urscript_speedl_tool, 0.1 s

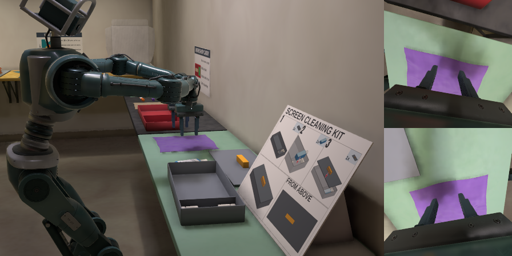R -11 457 1819, 0 100 0, -98 0 -22, 50. L -53 470 2020, -1 100 0, 98 1 21, 50. Base. Camera 532, 0 23 97, 100 0 0

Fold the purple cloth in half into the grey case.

speedl(in_tool([-0.005, 0.001, 0.049, 0.00, 0.00, 0.00]), a=5) # right
rq_move(140) # right
speedl(in_tool([0.000, -0.001, 0.007, 0.00, 0.00, 0.00]), a=5) # left
rq_move(138) # left
set_base([0.000, 0.000, 0.00])
